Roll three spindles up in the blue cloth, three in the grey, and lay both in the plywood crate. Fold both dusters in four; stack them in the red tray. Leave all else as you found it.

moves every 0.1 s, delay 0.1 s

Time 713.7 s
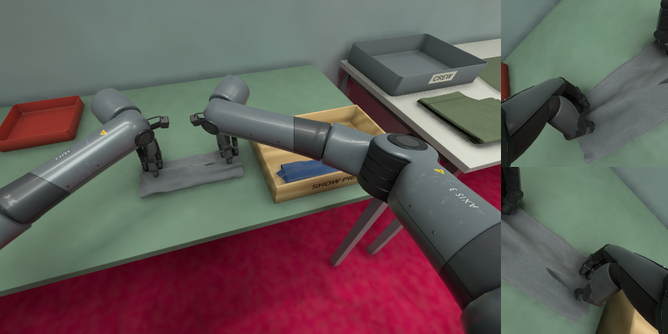C549 R483626371510593466474536590028t517525624i526569625m506570624r485570621e556568309 L432626358509593466526464410028t517475623i526431625m506431625r485431621e390582273 E500549

R500502500
L500501500
L500501500
R500501500
L500501500
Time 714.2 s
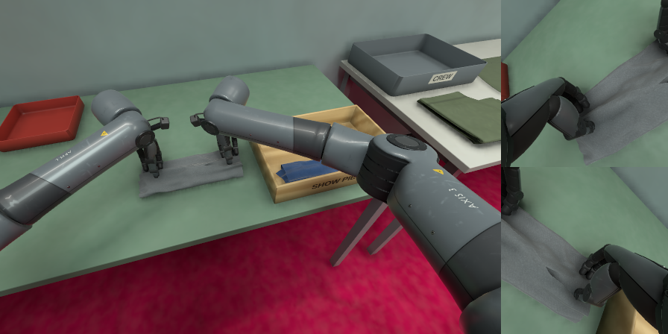C549 R483626371510593466474536590029t517524624i526569625m506570624r485570621e556569309 L432627358509593466526464410028t517475623i526431625m506431625r485431621e390583273 E500549

hold
hold
hold
Lt500501501
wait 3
R500501501
R499500503 L499500502
R500501500 L500502501t500497499
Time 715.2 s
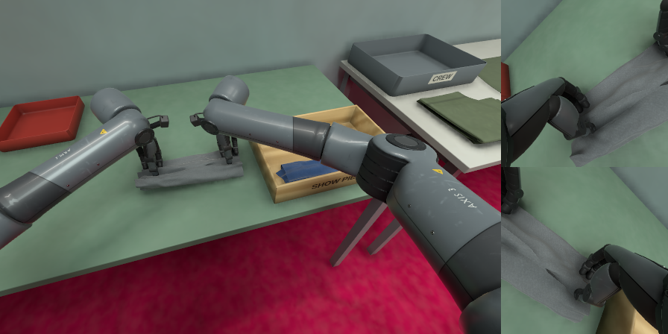C549 R483626371510593466474536590029t517523624i526569624m506569624r485570621e556569309 L432626359510593466526464410030t517477624i526431625m506431625r485431621e390582273 E500549

L500498502501500500500t500498499
hold
hold
R500499500
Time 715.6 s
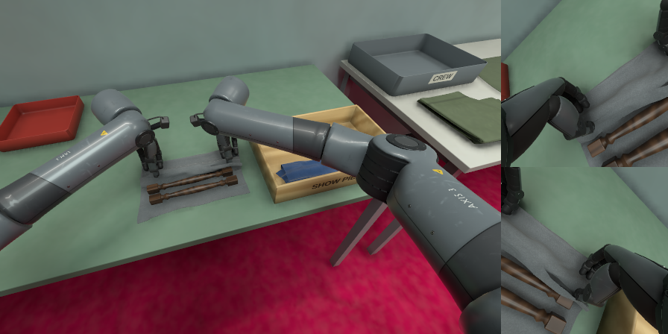C549 R483626371510593466474536590029t517524624i526569624m506569624r485570621e556569309 L432626359510594466526465410028t517475623i526431625m506431625r485431621e390583273 E500549

hold
hold
R500498500 L500498500
R500495500 L500495500
R500493500 L500493500
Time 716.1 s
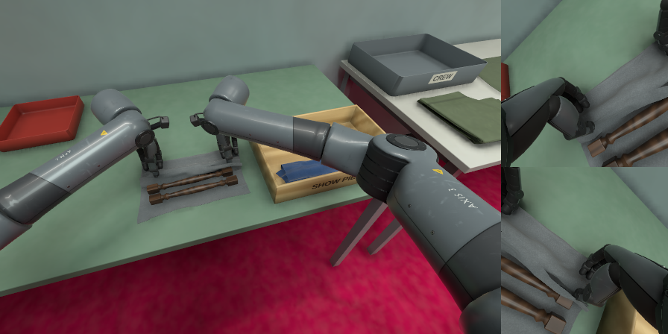C549 R483626371510593466474536590029t517524624i526569624m506569624r485570621e556568309 L432626359509594466526465410028t517475623i526431625m506431625r485431621e390583273 E500549

R500491500 L500491500
R500488500 L500488500
R500485500 L500485500
R500483500 L500483500
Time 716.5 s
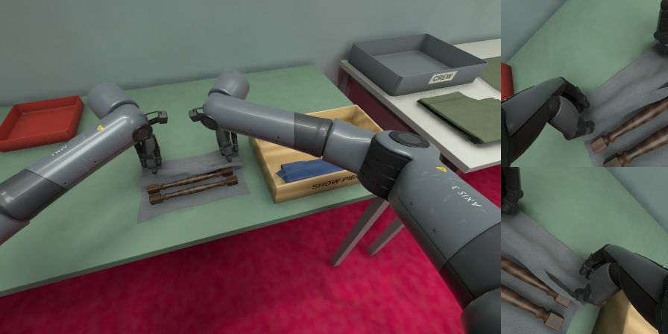C549 R483622371510593466474536590029t517524624i526569624m506569624r485570621e556567309 L432622359509594466526465410028t517475623i526431625m506431625r485431621e389581273 E500549

R500481499 L500481500
R500480500 L500480500
R500482500 L500481499
R500488500 L500489499
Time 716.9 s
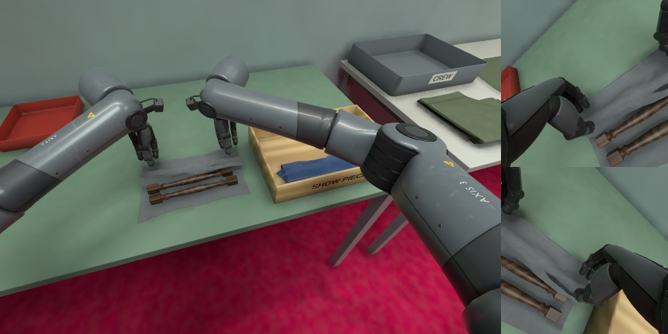C549 R483614371510593466474536590029t517524624i526569624m506569624r485570621e557564310 L432614359510594466526465410028t517475623i526431625m506431625r485431621e389579274 E500549

L500496500
hold
hold
hold
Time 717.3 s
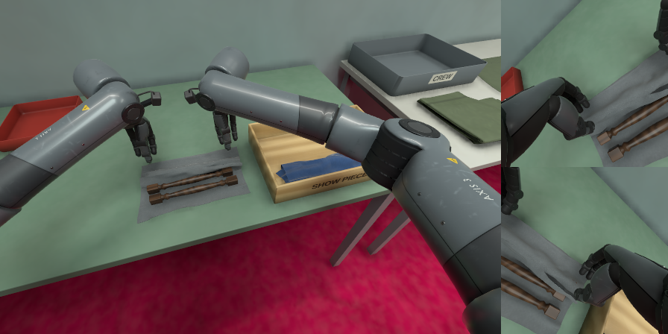C549 R483611371510593466474536590029t517524624i526569624m506569624r485570621e557563310 L432611359510594466526465410028t517475623i526431625m506431625r485431621e389578275 E500549

hold
R501500497501500500500t500495500i500505500m500505500r500505500 L501500497501500500500t500506500i500495500m500495500r500495500
R501501495504500501500t500489500i501511500m500510500r499510500 L501500494503500501500t500511500i501490500m500489500r499489500
R502501491507500502500t500485500i501515500m500515500r499514500 L502501490507500502500t500516500i501485500m500485500r499487500
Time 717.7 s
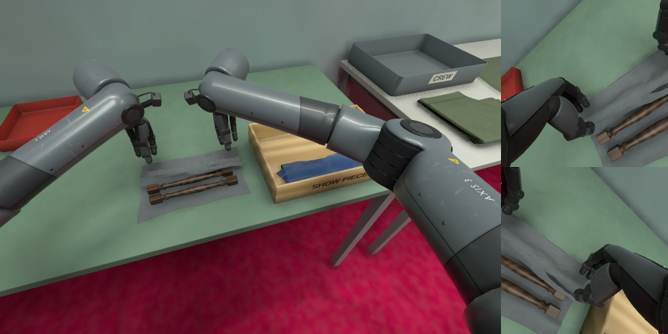C549 R483611371510594467474534590034t517522624i526572625m506572624r485573621e558563310 L432611358509594467526466410034t517478623i526428625m506428625r485428621e389578274 E500549

R502501487510500503500t500484500i501516500m500516500r499515500 L503502485510500503500t500516500i501484500m500484500r499485500
R503501483512500504500r499511500e529507494 L503502480512500504500r499489500
R503502481513500504500 L504502478514500504500t500506500
R503503480514500504500 L505502478514500504500
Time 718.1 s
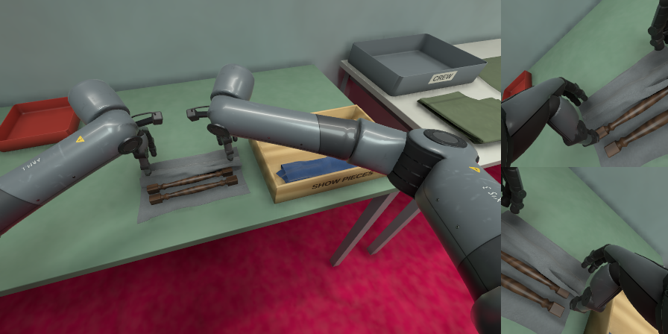C549 R484612365505598483473518595068t516505624i527589625m506589625r484589621e568566308 L433612352504598483527482405068t517495624i527411625m506411625r484411621e384579266 E500549

R503504481514500504500 L504503478514500504500
R503505482514500504500 L504505480514500504500
R503507484513500504500 L504507482513500504500
R503510487512500504500 L503511485512500504500
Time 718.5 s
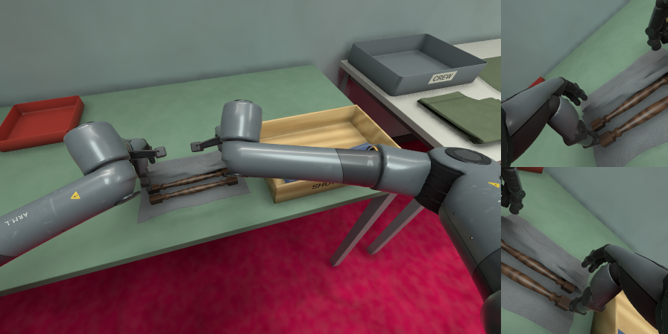C549 R485614358499600505473495596070t516504624i528590625m506590624r484590621e578571304 L435614343498600505528505404070t517497624i527410625m506410625r484410621e379579253 E500549

R502513489512500504500 L503513488511500503500
R502514491510500503500 L502515491510500502500e499503483
R501514494507500502500 L501515494508500502500
R501513496505500502500 L500514496505500502500
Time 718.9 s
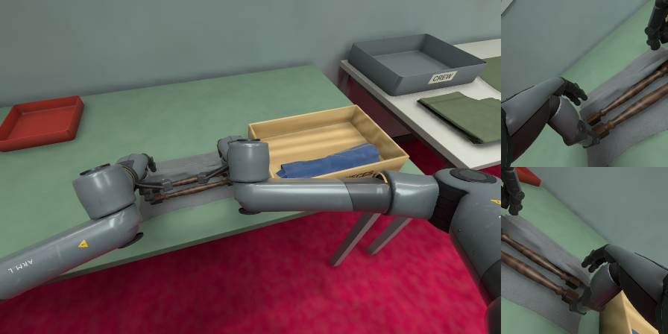C549 R486619354494598521473478594070t516504624i528590625m506590624r484590621e584578299 L436619339494598521527522406070t517497624i527410625m506410625r484410621e378581244 E500549

R501512498503500501500 L500512498503500501500
R500510500 L500510500
R500508501e499500500 L501508500
R500506500 L500506500
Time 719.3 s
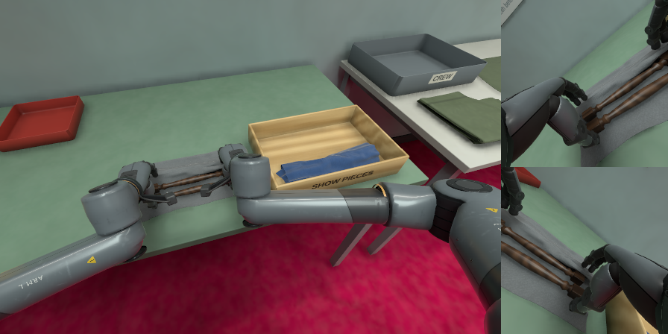C549 R486624353493597525473474593070t516504624i528590625m506590624r484590621e584581297 L436624338493597525526526407070t517497624i527410625m506410625r484410621e379583241 E500549

R500503500 L499503500
L500501500
R500500500
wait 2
R500500501 L500500501
R499500504 L499500503
